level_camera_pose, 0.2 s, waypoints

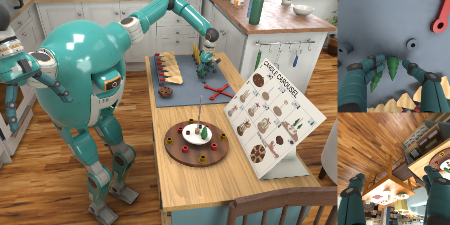R -320 389 529, 28 94 -20, 58 0 82, 126, tips 0 -75 146, 12 74 147, -12 74 147. L 196 694 1301, -11 99 9, -62 0 -79, 37, tips 0 28 146, 12 -27 147, -12 -26 147. Base. Camera 728, 0 60 80, 100 -1 0
R420597382528594480558500582126t500500500i500500500m500500500 L549673575489599509438500421037t500500500i500500500m500500500 B500500500

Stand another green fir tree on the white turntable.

L549673575489599509438500421029t500496500i500505500m500505500
